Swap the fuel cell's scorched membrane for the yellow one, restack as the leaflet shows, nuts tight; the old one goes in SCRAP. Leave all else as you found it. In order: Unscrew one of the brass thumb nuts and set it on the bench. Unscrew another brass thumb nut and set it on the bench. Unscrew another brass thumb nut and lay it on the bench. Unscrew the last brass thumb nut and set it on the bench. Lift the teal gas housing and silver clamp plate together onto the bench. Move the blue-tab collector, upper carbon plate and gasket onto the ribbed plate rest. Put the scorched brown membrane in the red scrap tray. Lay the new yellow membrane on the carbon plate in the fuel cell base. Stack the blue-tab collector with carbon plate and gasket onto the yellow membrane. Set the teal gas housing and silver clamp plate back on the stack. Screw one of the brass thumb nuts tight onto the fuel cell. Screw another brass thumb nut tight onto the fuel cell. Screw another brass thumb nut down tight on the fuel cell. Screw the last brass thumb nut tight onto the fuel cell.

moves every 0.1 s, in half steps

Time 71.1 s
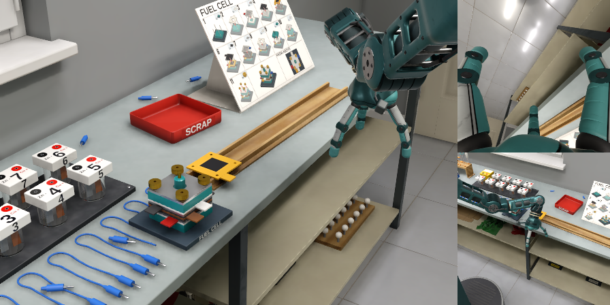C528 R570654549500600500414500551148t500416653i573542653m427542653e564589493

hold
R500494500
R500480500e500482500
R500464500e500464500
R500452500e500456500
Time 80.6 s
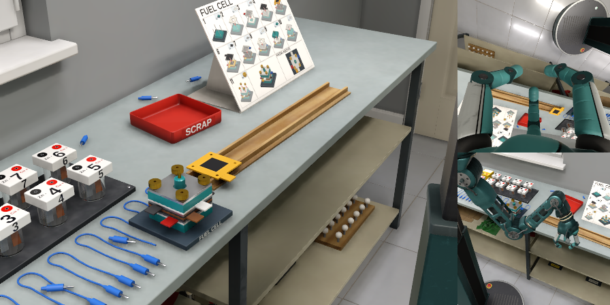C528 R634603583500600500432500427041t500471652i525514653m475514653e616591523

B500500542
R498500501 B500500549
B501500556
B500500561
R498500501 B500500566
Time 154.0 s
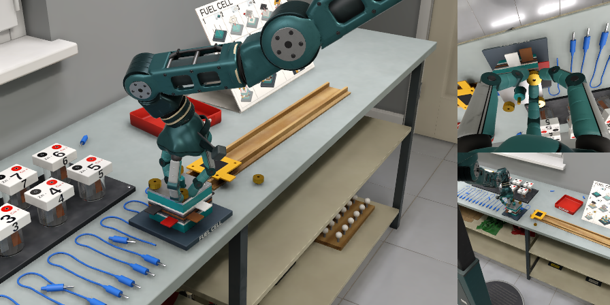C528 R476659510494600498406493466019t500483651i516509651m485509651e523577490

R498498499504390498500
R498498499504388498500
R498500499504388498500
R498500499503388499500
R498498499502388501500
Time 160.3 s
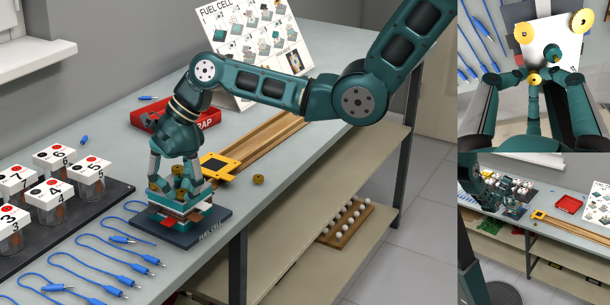C528 R476659509504600501597496524020t500482653i516509652m484509652e552600488

R500500500500390500500t500519490i479488486m522487486
R502498501500388500500i479488487
R501498503499388502500m521488487
R499498502499390502500
R499498502502390501500
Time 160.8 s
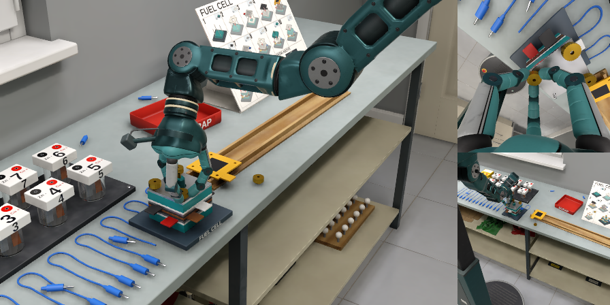C528 R476659509500600504528496596018t500483652i516509652m485509652e540591496

R499498502503388502500
R499498502503388502500
R499498502503390502500
R499498502506390501500
R497498501506388501500
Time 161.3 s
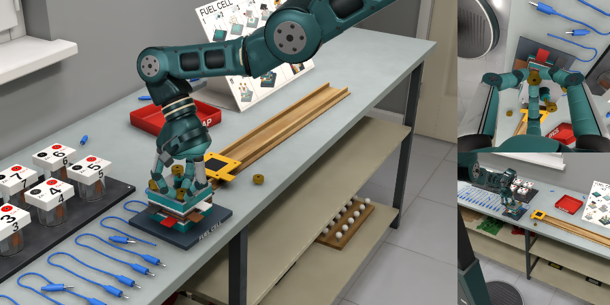C528 R476659509494600503431493572018t500483652i516509652m485509652e526577498

R497498501506388501500
R497498501507388500500
R497498501507388497500
R497498501507388497500
R496498500506388499500
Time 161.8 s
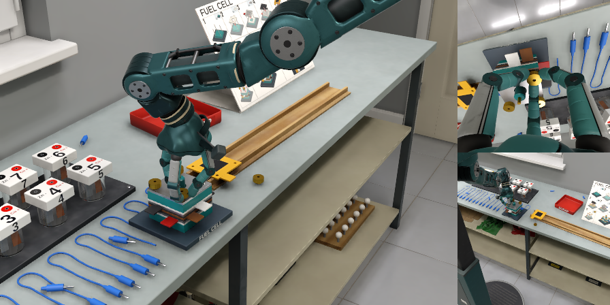C528 R476659510494600499403494476018t500483652i516509652m485509652e523577490

R497498498504388498500
R497500498504386498500
R497500498503386499500
R498498496502388501500
R499500497502388501500
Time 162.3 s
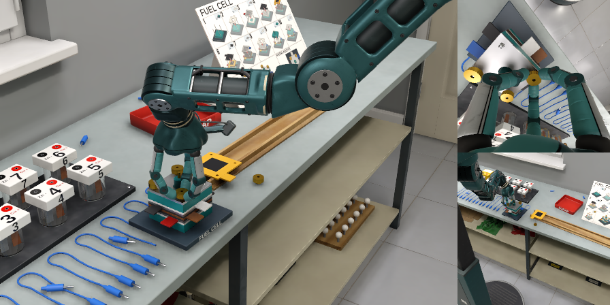C528 R476659509499600495472495404018t500483652i515509652m485509652e536591483

R499500497502386501500
R499498497502388501500
R501500498501388503500
R501500498500390504500
R501498498501406503500i481488488m520487487
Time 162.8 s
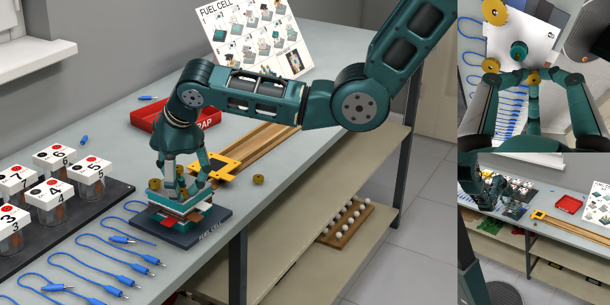C528 R476659509504600497575495435018t500483652i515509652m485509652e550600483

R501498498501428503500i481488488m520487487
R500500500501460503500i481488488m520487487
Ri480488488m520487487
R500498500501498503500t500515492i483489490m517488489
Rt500512494i487491493m514490492
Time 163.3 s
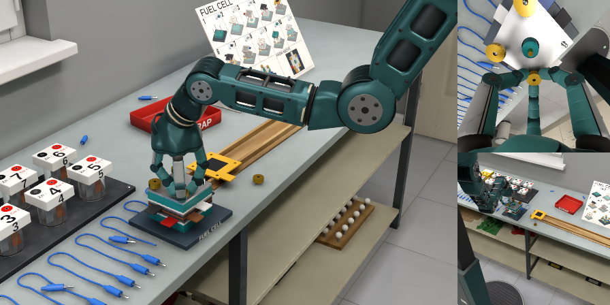C528 R476659509504600499590496456019t500483652i516509652m485509652e553601484

Rt500510495i489493494m511492493
Rt500504498i496497498m504497498
Rt500499500i500500499m499500500
Rt500499500i501500500
R500498500500502500500t500499500i501501500m499501500
R500488500500506500500t500498500i502501500m498501500
R500480500500514500500t500494500i505503500m495503500
R500480500500534500500t500491500i507504500m493504500
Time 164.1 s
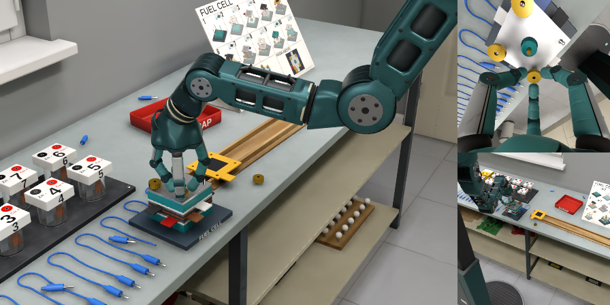C528 R476657509503600499588496452025t500480652i518511652m482510652e553601484

R501484498500558500500
R500492500500584500500t500496500
R500498500500600500500m498501500
R498500499500608500500
R498500499500610500500
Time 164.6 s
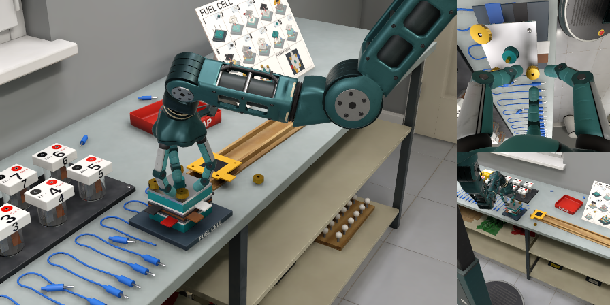C528 R476655509501600496525496403041t500471652i525514652m475514652e545597482

R499500502500610500500
R498500499500610500500
R498500499500608500500
R500498500500608500500
R502498501499608502500
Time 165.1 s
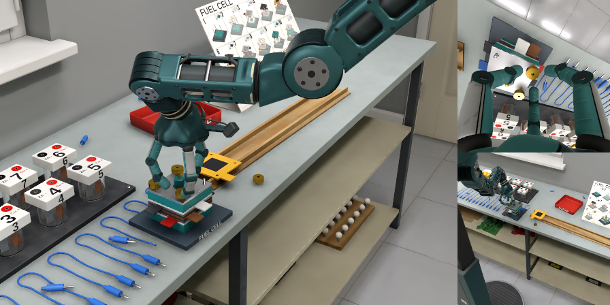C528 R476655509497600497437496422041t500471652i525514652m475514652e529585485

R501498503499610502500
R499500502497610501500
R500500500497608501500
R502500501500610500500
R502500501498610499500
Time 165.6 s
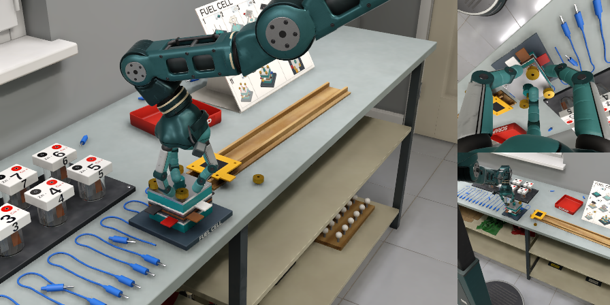C528 R476655509495600502403494525041t500471652i525514652m475514652e521574494

R499498502497610501500
R500500500497608501500
R500500500497610501500
R500500500498610499500
R502500501498610499500
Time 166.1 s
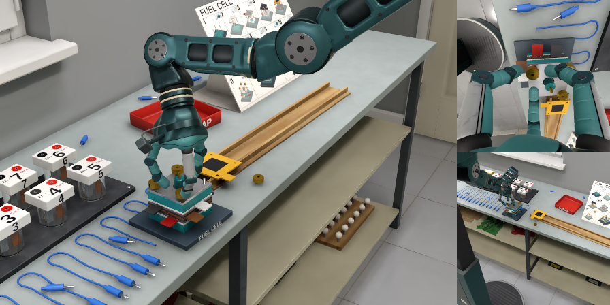C528 R476655509498600504473495596041t500471652i525514652m475514652e531583498

R501500498498608499500
R503502499500610500500
R502500501500610500500
R500500500500610500500
R501500498500610500500
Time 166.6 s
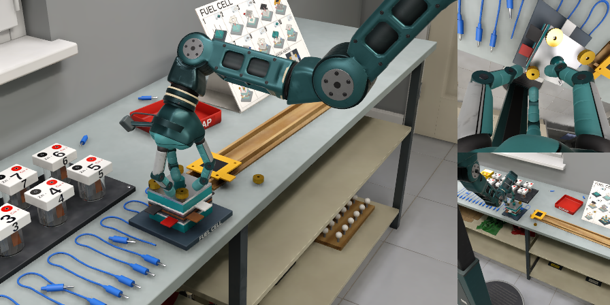C528 R476655510503600503570496572041t500471652i525514652m475514652e546596493

R501502498500608500500
R500500500502606501500
R498500499502592501500
R499500497499570502500
R501500498499538502500
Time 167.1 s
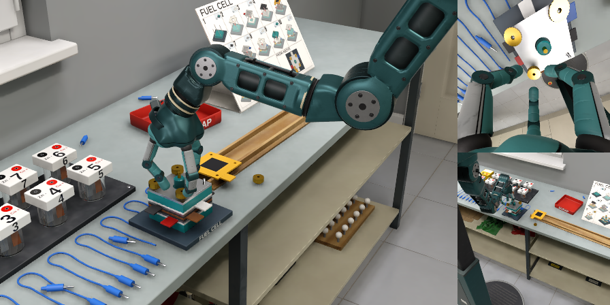C528 R476655509504600500600496496041t500471652i525514652m475514652e553601486

R500500500500512500500
hold
hold
R501518498t500503500i498499500m502499500
R501530498t500508500i493496500m507496500
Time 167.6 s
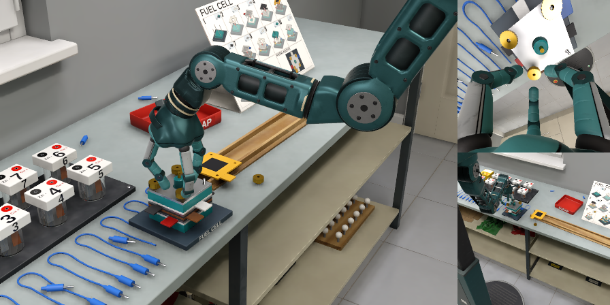C528 R476655509503600499599497485041t500471652i525514652m475514652e554601486

R500522500t500512500i490494500m510494500
R500508500500494500500t500505500i495497500m505497500
R500500500500472500500t500506498i493496497m507496497
R502500501500446500500t500510495i487492493m513492493
R500500500500418500500i488493494m512493494
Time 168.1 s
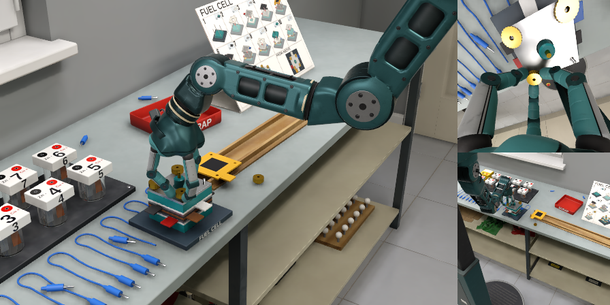C528 R476659509504600500600496507020t500482652i516509651m484509651e553601487

R500500500500398500500t500511495i487493493m512493493
R500498500500390500500t500512494i485491492m514492492
R499498502500388500500t500514493i483490490m516491490
R499500502499388502500t500515492i481489488m518490489
R499498502499390502500t500513494i484490491m516491491
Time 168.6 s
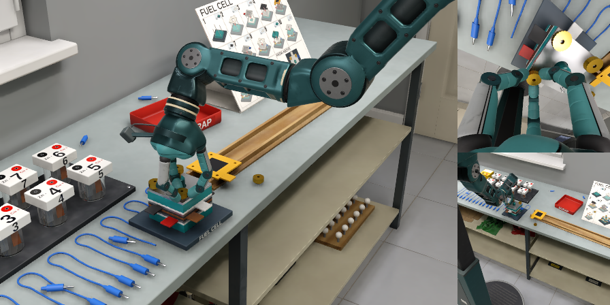C528 R476659509502600504547496588019t500483651i516509651m485509651e543594495

R499498502501390503500t500515492i482489489m518489489
R499498502503390502500t500516492i481489488m519489488
R500498500503388502500
R499498502503388502500
R497498501506390501500i481488488
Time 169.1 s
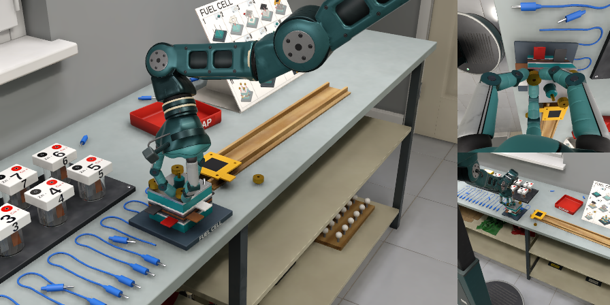C528 R476659509495600503447495585019t500483651i516509651m485509651e528580499

R498498499506390501500
R498498499507388500500
R498498499507388500500
R498498499506388499500
R498498499506388499500
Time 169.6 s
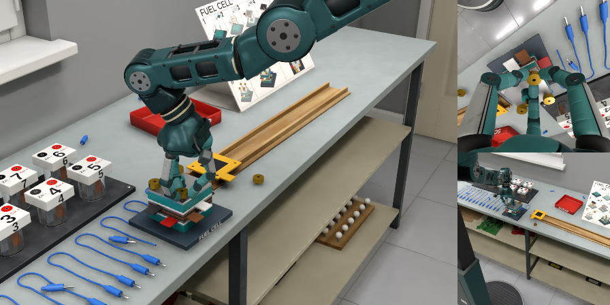C528 R476659509492600500401492508019t500483651i515509651m485509651e522576492

R497500498506386499500
R497500498505388496500
R497498498504388498500
R498500499503386499500
R498500499503386499500
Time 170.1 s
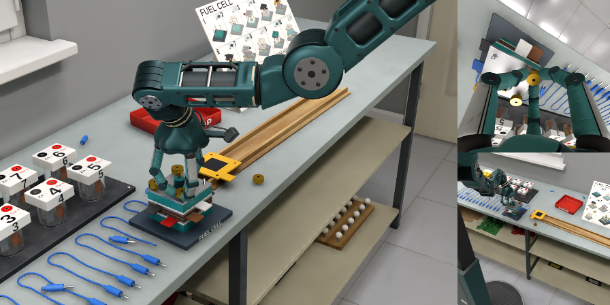C528 R476659509498600495453495412018t500483651i515509651m485509651e533588484

R498498499502388501500
R498500499502388501500
R501500498502388504500
R501498498502388504500i481488489m518488489
R500498500501392503500
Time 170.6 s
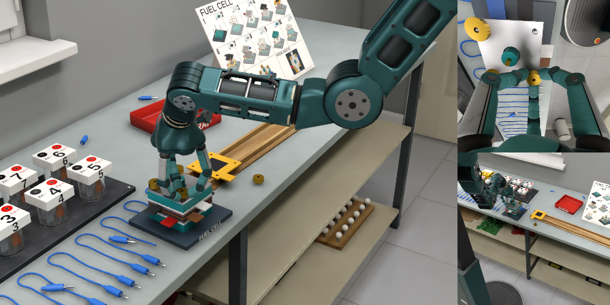C528 R476659509503600497554495416018t500482651i515509651m485509651e548599482

R500496500501408503500
R500494500500428504500i481488488m518488489
R500494500501460503500i481488488m518488489
R499496502501486503500i481488488m518488489
Rt500513493i484490490m515490491
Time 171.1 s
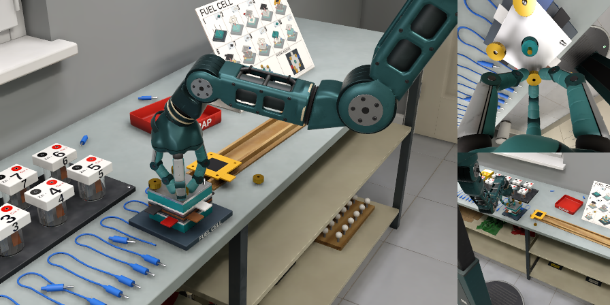C528 R476658509504600499590496456019t500483651i516509651m485509651e553601484

Rt500511495i488491493m511492494
Ri488491493m511492494
R500500500i488491493m511491494
R500490500i488491493m512491493
R500472500i488491493m512491493
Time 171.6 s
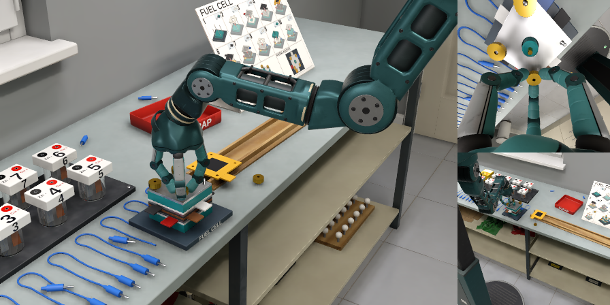C528 R476657509503600499589497455019t500482651i516509651m485509651e553601484

R510462511500506500500i488491493m512491493
R525462532500516500500i488491493m512491493
R541474556500526500500i488491493m512491493
R554490572499534497500i488491493m512491493
R559498579499538497500i488491493m512491493
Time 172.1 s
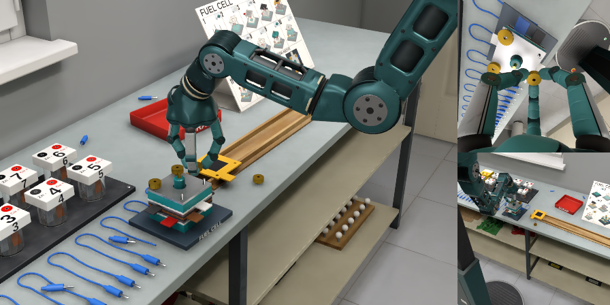C528 R482650518503600498582497443019t500482651i516509651m485509651e557602486

R560500582500538500500i488491493m512491493
R561500580500538500500i488491493m511491493
R560500577501538498500i488491493m511491493
R559500579503540499500t500512494i487490492m513490492
R559500579501540498500t500511495i488491493m511491494
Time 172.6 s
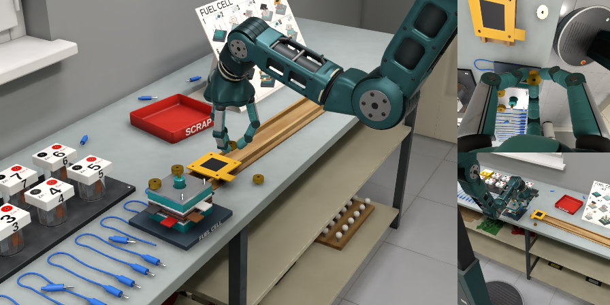C528 R501650542502600497552496415019t500482651i516509651m485509651e562603492

R561500580501538498500t500512494i487490492m512490493
R560498582500538500500t500511495i488491493m511491494
R557502578500538500500t500513494i486490491m514489492
R555506574501534498500t500511495i488491493m511491493
R546522562501530498500t500513494i486489492m514489492
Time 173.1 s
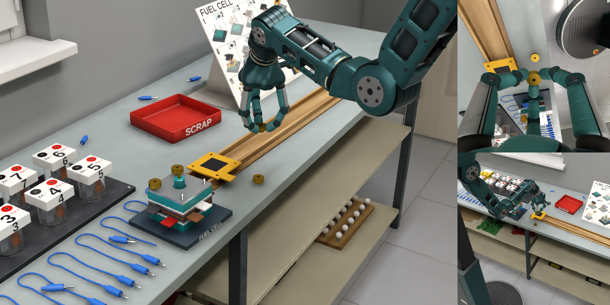C528 R517651564501600496519495402019t500482651i516509651m485509651e564601501

R535542546503522499500t500515493i484488490m516488490
R521562527503514499500t500516491i481487488m518487488
R510582514i481487488m518487489
R502590504t500516492i481487488m517487489
R500586500i481487488m517487489
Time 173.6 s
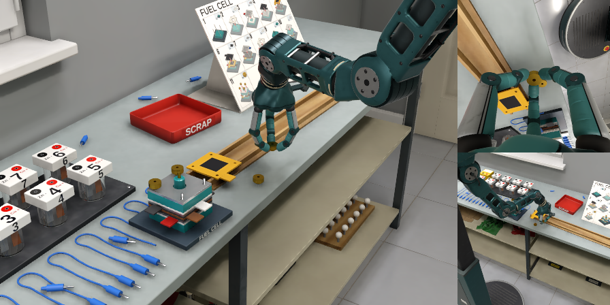C528 R523669571501600496507496400019t500483651i516509651m485509651e564600505

R498570499i481487488m517487489
R498548499i481487488m517487489
R498524499i482487488m517487489
Rt500513493i484489490m514488491
R500500500t500510495i488490493m511490493
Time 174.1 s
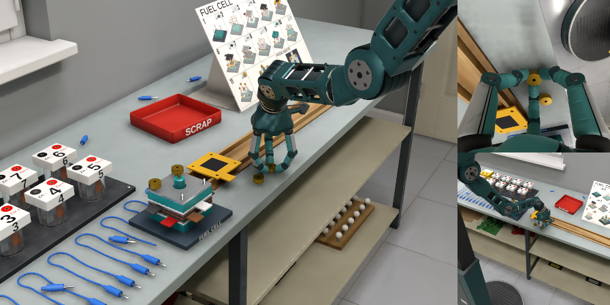C528 R522680571501600496507496400019t500483651i516509651m485509651e561598507

Ri488491493m511490493
Rt500511495i488490493m511490493
Ri488490493m511490493
Ri488490493m511490493
R499500502i488490493m511490494
Ri488490493m511490494
Ri488490493m511490493
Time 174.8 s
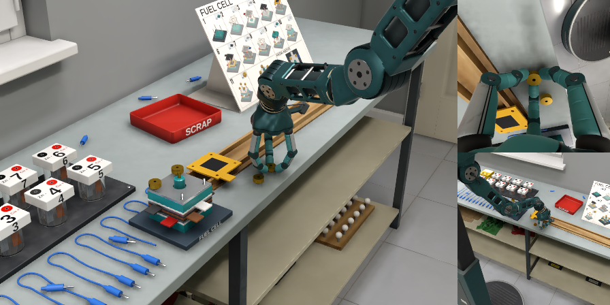C528 R522680571501600497507497400019t500482651i516509651m485509651e561598508

Ri488490493m511490493
Ri488490493m511490493
Rt500508496i491492495m508492495
Rt500503499i497497499m503497499
Rt500499500i501500500m499500500
Rt500499500m499501500
Rt500498500i501501500m498501500
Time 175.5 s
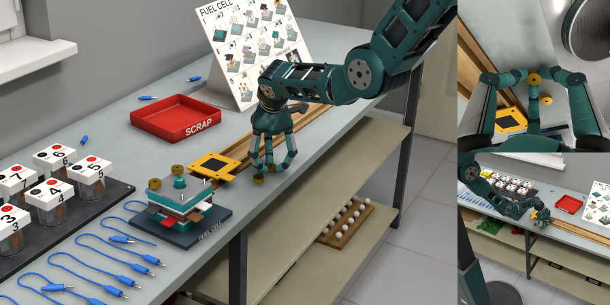C528 R522680572501600497507496400023t500480652i517510652m483510652e561598508

R500500500t500498500i502501500m498501500
R500498500t500494500i505503500m495503500
Rt500493500i506504500m493504500
R500492500t500494500
R500468500m496502501
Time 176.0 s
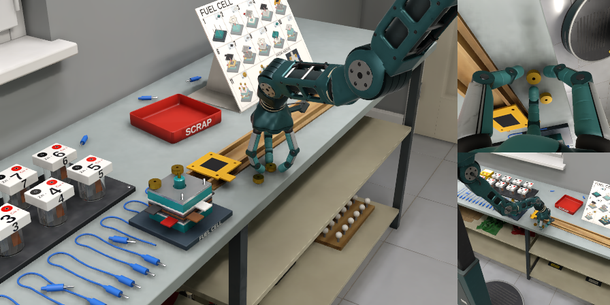C528 R522679572501600497507496400038t500473652i523513652m477514652e561598507

R500442500i502501501
R501420498t500499501
R498402499
R498400496
R492406490498498499500
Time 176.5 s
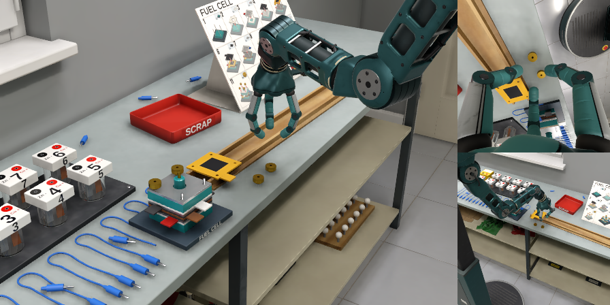C528 R522655571500600497507497400041t500471653i525514653m475514653e564600504

R474436465498490499500
R454468441498480499500
R444490423498476499500
R437498416500474500500
R435500415500474500500
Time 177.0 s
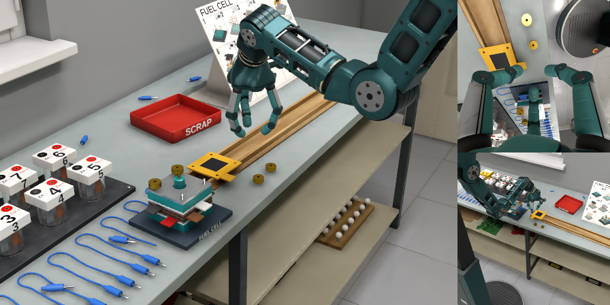C528 R508648553502600497527497404041t500471653i525514653m475514653e562602497

R438502414499474502500
R439502417499474502500
R437500416497474501500
R438500414498474499500
R436500413500472500500
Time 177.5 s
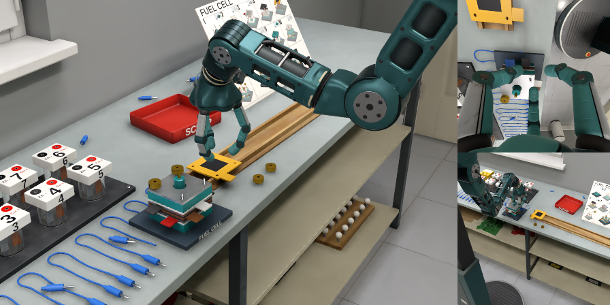C528 R491648529503600497550496414041t500471653i525514653m475514653e558602489

R435500415499474502500
R439500417499474502500
R447500427499476502500
R454500441497482501500
R473500467498490499500
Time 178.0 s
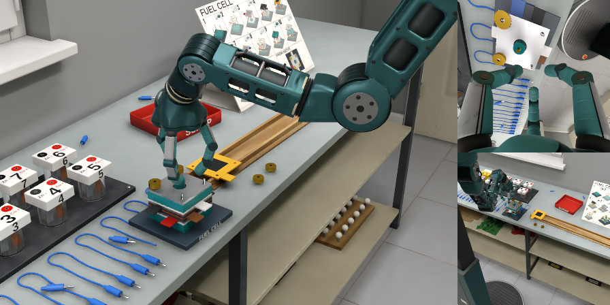C528 R477648510503600498567496426041t500471653i525514653m475514653e550600483

R492498490
hold
R502500501499500502500
hold
B501500500
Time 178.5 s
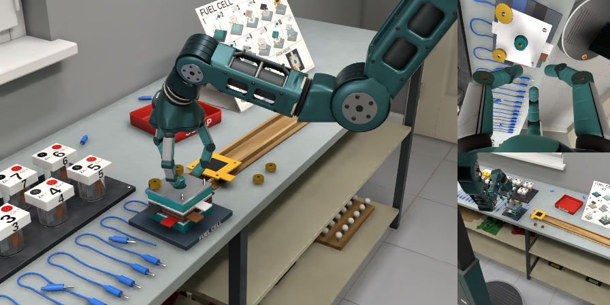C528 R476648509503600497568496427041t500471653i525514653m475514653e550600483

B510500500
B524500500
B536500500
B540500500
B532500500
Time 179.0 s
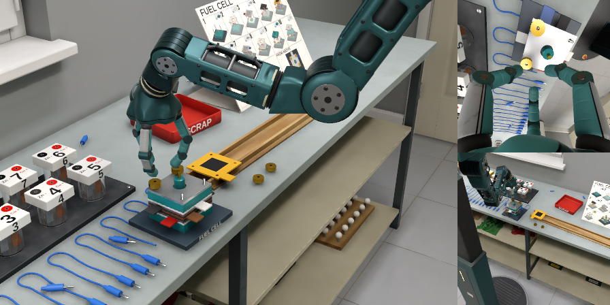C528 R463648519503600497568496427041t500471653i525514653m475514653e539600491

B516500500
hold
hold
hold
hold
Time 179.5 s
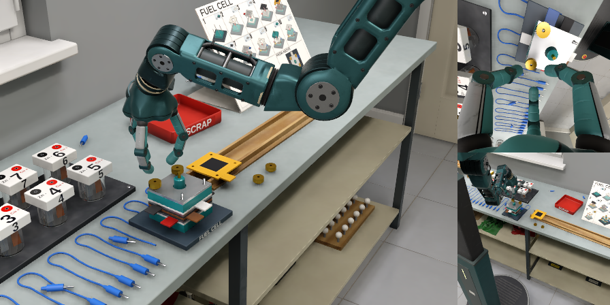C528 R463647519502600498568497427041t500471653i525514653m475514653e536600493

hold
hold
hold
hold
hold
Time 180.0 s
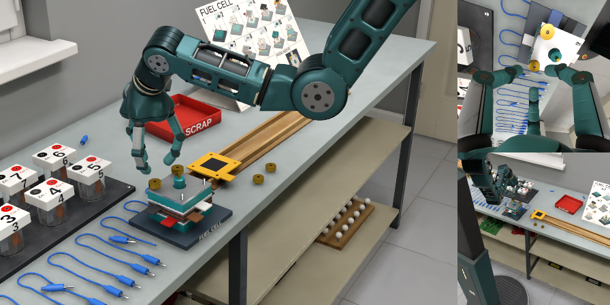C528 R462648519503600497568496427041t500471653i525514653m475514653e536600493

R503506499500526500500
R499516502500554500500
R497520501502574501500
R500520500502584501500
R502518497502584501500
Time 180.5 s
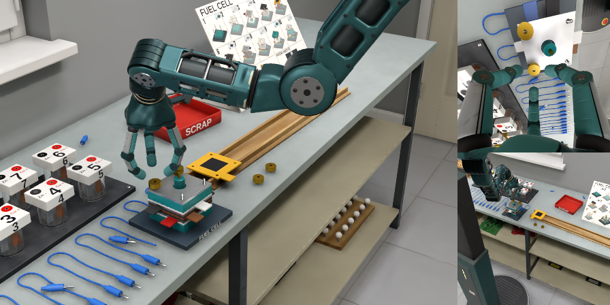C528 R462653520500600497515497401041t500471653i525514653m475514653e531597492

R502516497503578499500
R500512500501572498500
R499508502500570500500
R496504502501582503500
R496500502500598504500
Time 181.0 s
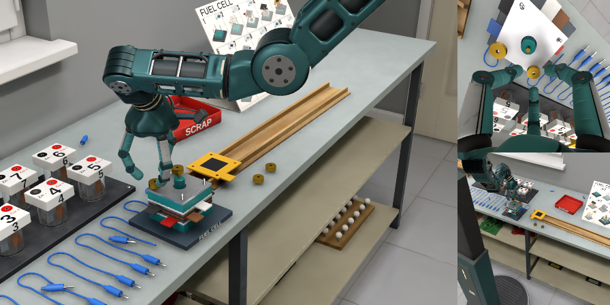C528 R462655519498600498451497413041t500471653i525514653m475514653e519589494

R497498501498604503500
R497500501499606502500
R496500502499606502500
R496498502498604503500
R499498502496590502500
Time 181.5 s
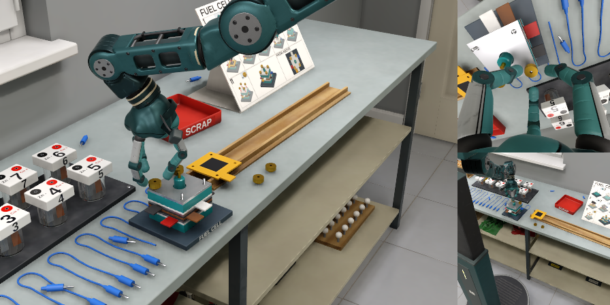C528 R461655520494600501400494503041t500471653i525514653m475514653e507575502

R501500503497568501500
R499500502500538500500
R500500500500512500500
hold
hold
